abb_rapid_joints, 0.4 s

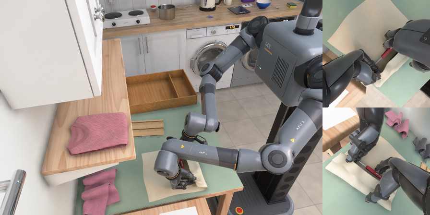R joints 48 10 -68 81 33 -83 73, 498 112 856, -37 -2 -93, 93 4 -37, 80, tips 17 -1 124, 28 95 125, 6 95 125, -13 41 67. L joints 39 31 -37 69 64 -103 22, 508 210 861, -85 -2 -53, -52 19 83, 0, tips 17 -38 123, 24 -51 125, 6 -49 125, -14 -42 56. Torso joints 736. Base. Camera 681 720 1699, -9 -76 -64, -99 16 -5
T_ROB_R: MoveAbsJ [48.1,9.6,-68.4,81.0,33.0,-83.2,73.0], vmax, fine, tool0;
T_ROB_R: g_MoveTo 79.6;
T_ROB_R: Set_thumb [17.1,-1.3,123.8];
T_ROB_R: Set_index [28.0,94.7,124.8];
T_ROB_R: Set_middle [5.6,94.7,124.9];
T_ROB_R: Set_ring [-13.1,40.6,66.6];
T_ROB_L: MoveAbsJ [39.1,31.3,-36.7,68.5,64.2,-102.7,21.9], vmax, fine, tool0;
T_ROB_L: g_MoveTo 0.0;
T_ROB_L: Set_thumb [16.6,-38.4,123.3];
T_ROB_L: Set_index [23.8,-50.8,125.0];
T_ROB_L: Set_middle [5.6,-49.0,124.7];
T_ROB_L: Set_ring [-13.5,-42.5,56.2];
Set_torso [735.6];
Set_base [0.0,0.0,0.0];

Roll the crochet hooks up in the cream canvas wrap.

T_ROB_R: MoveAbsJ [47.0,10.1,-68.7,83.4,32.2,-84.3,74.0], vmax, fine, tool0;
T_ROB_R: g_MoveTo 79.2;
T_ROB_R: Set_thumb [17.3,-1.3,123.8];
T_ROB_R: Set_index [28.1,94.6,124.8];
T_ROB_R: Set_middle [5.6,94.9,124.9];
T_ROB_R: Set_ring [-13.2,40.7,66.7];
T_ROB_L: g_MoveTo 0.5;
T_ROB_L: Set_thumb [20.3,-64.2,111.8];
T_ROB_L: Set_index [22.8,-34.5,118.0];
T_ROB_L: Set_middle [5.6,-37.0,117.5];
T_ROB_L: Set_ring [-13.4,-42.1,56.9];
